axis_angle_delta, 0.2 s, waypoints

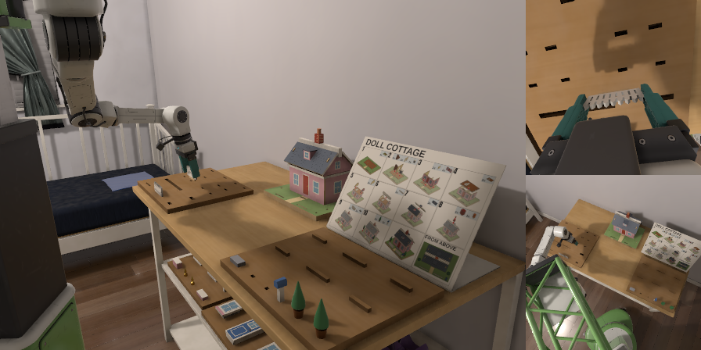R 857 -124 887, 9 -14 -99, -84 -54 0, 86. Base. Camera -625 -454 1314, 96 3 -29, 2 -100 -3

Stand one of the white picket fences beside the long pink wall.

position: -1.7 -5.2 0.1; rotation: -0.08 0.36 0.93 0.9; gripper: 7.6
base: 0.0 0.0 0.0
